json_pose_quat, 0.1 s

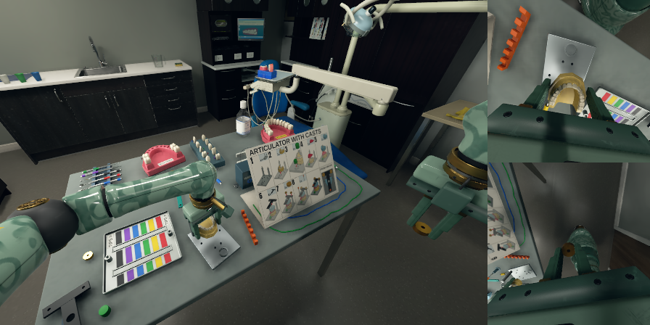R 364 -316 310, 0 0 -100, -77 -64 0, 23. L 486 139 90, -1 1 -100, -72 69 2, 67. Base. Head 3 37. Camera 125 5 623, 80 5 -60, 6 -100 0
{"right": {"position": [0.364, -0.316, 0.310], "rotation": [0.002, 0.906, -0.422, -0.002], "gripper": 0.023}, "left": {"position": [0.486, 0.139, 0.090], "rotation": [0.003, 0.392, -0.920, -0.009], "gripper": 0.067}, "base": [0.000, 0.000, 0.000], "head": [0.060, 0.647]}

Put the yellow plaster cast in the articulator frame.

{"right": {"gripper": 0.015}, "left": {"position": [0.492, 0.131, 0.053], "rotation": [-0.001, 0.376, -0.927, -0.007], "gripper": 0.064}}
